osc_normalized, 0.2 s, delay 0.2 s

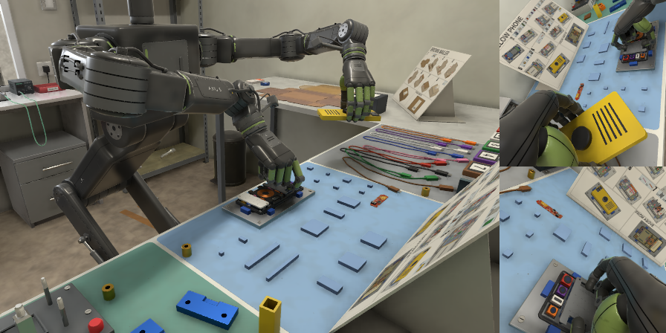R 471 -55 24, 2 6 -100, 98 -19 1, 25, tips 17 19 107, 17 74 107, 6 44 64, -10 42 57, -21 41 52. L 524 230 145, -2 -2 -100, -53 85 0, 67, tips 15 -7 124, 21 -90 125, 4 -90 125, -12 -90 121, -27 -85 109. Base. Camera 784 -699 388, -48 78 -40, 85 52 1

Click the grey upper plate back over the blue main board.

[-0.003, -0.001, -0.030, 0.001, -0.004, 0.000, 0.79, 0.003, 0.008, -0.003, 0.000, -0.008, -0.005, 0.000, 0.000, -0.007, 0.000, 0.000, 0.000, -0.002, 0.000, -0.008, -0.005, -0.002, 0.004, 0.000, -0.004, 0.000, -0.09, 0.000, 0.000, 0.000, 0.000, 0.000, 0.000, 0.000, 0.000, 0.000, 0.000, 0.000, 0.000, 0.000, 0.000, 0.000, -0.001, -0.001, -0.001]
